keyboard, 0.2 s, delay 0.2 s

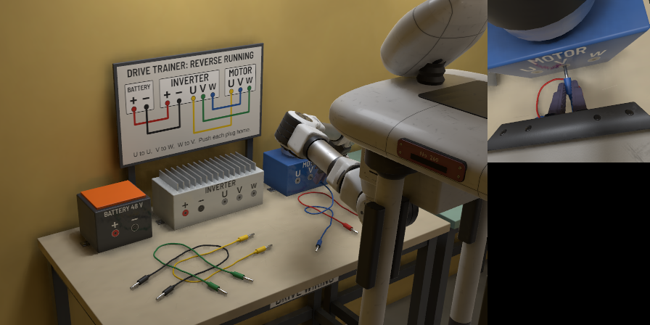R 264 884 1937, -28 87 40, 82 0 57, 12. Base. Camera 942, 1 39 92, 100 -1 0

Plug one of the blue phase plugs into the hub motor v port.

> a2 w4 x12
